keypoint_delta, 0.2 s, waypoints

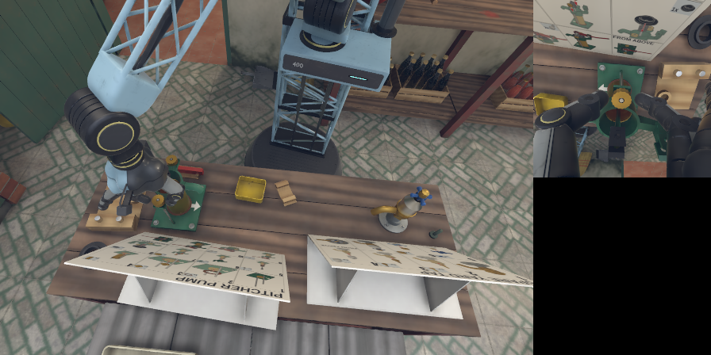R -245 600 288, -1 100 0, -100 -1 5, 38, tips 0 -32 175, 30 117 163, 0 29 178, -30 116 164. Base. Camera 780, 4 86 51, 100 -5 0

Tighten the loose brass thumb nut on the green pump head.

R500500500499500512501500487t500500500i500506495m500500500r500505496 B500500500
